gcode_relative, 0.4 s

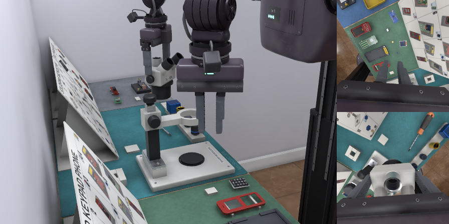R 413 -226 290, 1 0 -100, -74 -67 -1, 98. L 466 267 311, -1 0 -100, 88 -47 0, 20. Base. Camera 722 811 595, -28 -88 -39, -94 33 -4

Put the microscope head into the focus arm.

T1 G91 G1 X-15.5 Y44.9 Z11.9 A0.0 B0.2 C16.4 S87.8
T2 G91 G1 X0.0 Y0.3 Z-0.1
